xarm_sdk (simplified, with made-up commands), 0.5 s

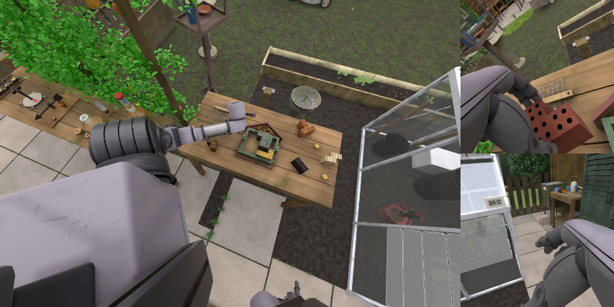R 355 -331 221, 68 5 -74, 22 -97 14, 96, tips 15 -12 123, 26 105 124, 5 106 125, -16 106 122, -40 102 103. L 387 544 191, 0 0 -100, -32 -95 0, 57, tips 16 -11 124, 24 -83 125, 5 -83 125, -12 -43 56, -28 -40 51. Base. Head 72 69. Camera 178 53 954, 11 34 -93, 95 -32 0
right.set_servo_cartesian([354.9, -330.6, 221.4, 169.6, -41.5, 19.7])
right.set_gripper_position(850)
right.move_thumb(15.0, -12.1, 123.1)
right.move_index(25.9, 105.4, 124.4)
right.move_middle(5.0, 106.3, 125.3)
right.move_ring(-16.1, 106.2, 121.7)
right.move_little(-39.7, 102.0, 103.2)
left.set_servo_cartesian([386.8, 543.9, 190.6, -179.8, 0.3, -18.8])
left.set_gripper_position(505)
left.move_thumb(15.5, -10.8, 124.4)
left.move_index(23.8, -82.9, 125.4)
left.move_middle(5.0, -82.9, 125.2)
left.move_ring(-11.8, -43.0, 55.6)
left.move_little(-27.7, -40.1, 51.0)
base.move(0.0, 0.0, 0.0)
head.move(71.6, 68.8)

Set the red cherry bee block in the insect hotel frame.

right.set_servo_cartesian([354.9, -330.4, 221.4, 169.7, -41.5, 19.7])
left.set_servo_cartesian([462.9, 464.6, 186.2, -179.8, 0.3, -38.3])
left.set_gripper_position(377)
left.move_thumb(18.3, -40.7, 118.5)
left.move_index(22.8, -67.1, 123.5)
left.move_middle(5.0, -68.3, 122.2)
left.move_ring(-11.7, -43.0, 55.5)
left.move_little(-27.6, -40.2, 51.0)
base.move(-0.1, 0.0, 0.0)
head.move(71.5, 68.8)
